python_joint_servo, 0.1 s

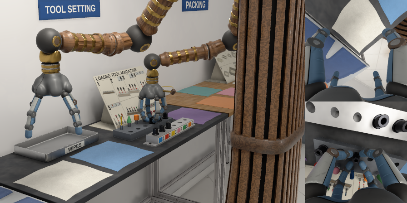R joints 63 33 -111 93 31 -81 -10, 521 -158 63, 0 0 -100, 56 83 0, 34, tips 0 -26 178, 27 0 179, 0 27 179, -27 0 179. L joints -23 43 99 108 -43 -97 5, 438 569 231, 0 0 -100, 0 -100 0, 195, tips 0 110 179, 110 0 179, 0 -110 179, -110 0 179. Torso joints 696. Base. Camera -584 1523 648, 53 -81 -24, -84 -55 0
right.servo_j([1.103, 0.583, -1.930, 1.627, 0.543, -1.422, -0.170])
right.gripper.move(0.034)
right.move_thumb(0.000, -0.026, 0.178)
right.move_index(0.027, 0.000, 0.179)
right.move_middle(0.000, 0.027, 0.179)
right.move_ring(-0.027, 0.000, 0.179)
left.servo_j([-0.407, 0.751, 1.723, 1.886, -0.746, -1.700, 0.082])
left.gripper.move(0.195)
left.move_thumb(0.000, 0.110, 0.179)
left.move_index(0.110, 0.000, 0.179)
left.move_middle(0.000, -0.110, 0.179)
left.move_ring(-0.110, 0.000, 0.179)
torso.move(0.696)
base.move(0.000, 0.000, 0.000)

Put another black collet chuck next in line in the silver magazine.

right.servo_j([1.105, 0.583, -1.932, 1.628, 0.542, -1.421, -0.169])
right.gripper.move(0.031)
right.move_thumb(0.000, -0.024, 0.178)
right.move_index(0.025, 0.000, 0.178)
right.move_middle(0.000, 0.024, 0.179)
right.move_ring(-0.025, 0.000, 0.179)
